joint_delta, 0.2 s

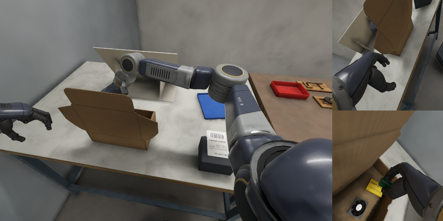R joints 24 90 -87 66 106 -60 -30, 587 -24 896, 0 0 -100, 38 93 0, 25, tips 15 25 124, 24 65 126, 6 65 125, -10 42 56, -22 42 51. L joints 44 80 -61 64 99 -90 -54, 567 235 933, 0 0 -100, -30 95 0, 61, tips 15 -9 124, 24 -84 125, 6 -84 125, -10 -40 66, -21 -39 59. Torso joints 470. Base. Head -26 45. Camera 108 -35 1333, 63 -31 -71, -44 -90 0

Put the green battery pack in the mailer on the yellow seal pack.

R500494499499496503497485t501514497i499492498m500494498r500500500l501500500 Lt500500500i500500499m500500500r500500500l500500499 B500500500
